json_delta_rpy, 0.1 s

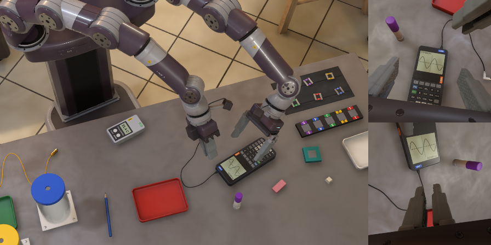R 607 144 112, 47 5 -88, 87 10 48, 14. L 639 250 118, 18 -61 -77, -98 -14 -11, 94. Camera 1293 -354 1695, -44 26 -86, 47 88 2

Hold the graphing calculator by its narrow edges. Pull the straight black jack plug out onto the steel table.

{"right": {"position": {"x": 0.3, "y": -0.2, "z": -7.8}}, "left": {"position": {"x": -0.1, "y": -0.1, "z": -7.8}}}
